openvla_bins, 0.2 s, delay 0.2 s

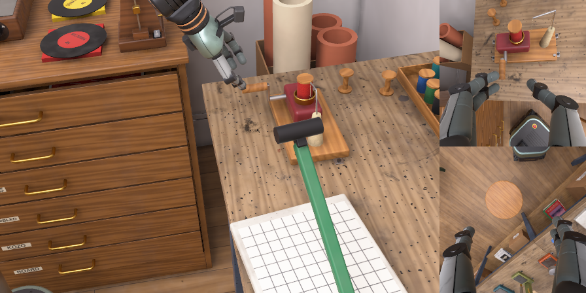R -223 263 427, 7 75 66, 60 -56 57, 126, tips 0 -75 146, 12 74 147, -12 74 147. L 36 -148 1096, 52 50 69, 10 77 -63, 46, tips 0 33 146, 12 -30 147, -12 -30 147. Camera 1624, -7 -75 -66

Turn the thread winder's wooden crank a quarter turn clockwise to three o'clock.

128 128 128 128 128 128 255 128 128 128 128 128 128 128 128 128 128 128 130 128 128 128 94 128 128 128 128 128 128 128 128 128
